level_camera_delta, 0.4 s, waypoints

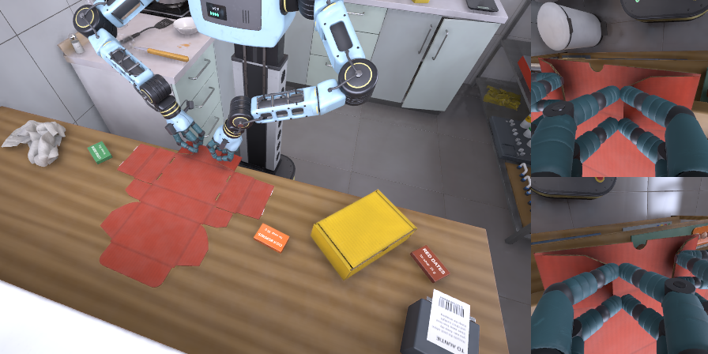R -229 694 675, 39 91 -15, 84 -42 -33, 0, tips 19 -7 128, 19 6 129, -19 8 129, -19 -4 127. L -145 694 641, -39 91 16, 84 42 -33, 0, tips 19 8 129, 19 -7 129, -19 -8 130, -19 6 128. Base. Camera 730, 1 79 62, 100 -1 0

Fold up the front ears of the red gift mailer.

R497467503499500500510t500494503i500507503m500505502r500491504 L504466500500500500511t500507502i500494502m500495502r500508503 B500500500
